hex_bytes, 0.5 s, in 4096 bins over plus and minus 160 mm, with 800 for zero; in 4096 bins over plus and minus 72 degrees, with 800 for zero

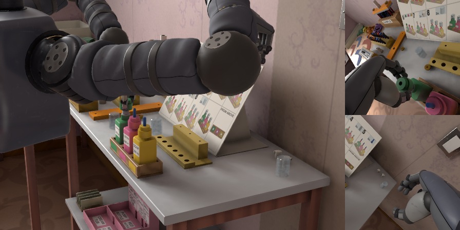R 166 270 1092, 0 100 0, 79 0 62, 38, tips 15 21 125, 24 73 125, 6 73 125, -10 40 66, -21 39 60. L -123 446 1337, -5 100 3, -12 3 -99, 28, tips 15 -25 124, 24 -68 125, 6 -69 125, -10 -43 56, -22 -42 51. Base. Camera 1413, 0 34 94, 100 -1 0

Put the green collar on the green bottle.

8008008008008008009C0800800800800800800800800800800800800800800800809808870800800800DC78008138078007F3807800800800800800800800800800800800800
